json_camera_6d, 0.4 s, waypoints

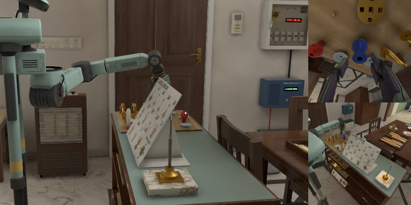R 64 -8 2023, 25 86 44, -68 -17 71, 52. Base. Camera 515, 2 -98 -21
{"arm": {"position": [0.064, -0.008, 2.023], "rotation": [-0.686, 0.484, -0.543, -0.682, -0.166, 0.713], "gripper": 0.052}, "base": [0.000, 0.000, 0.000]}

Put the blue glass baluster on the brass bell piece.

{"arm": {"position": [0.064, 0.006, 2.026], "rotation": [-0.685, 0.484, -0.544, -0.682, -0.165, 0.712], "gripper": 0.025}, "base": [0.000, 0.000, 0.000]}
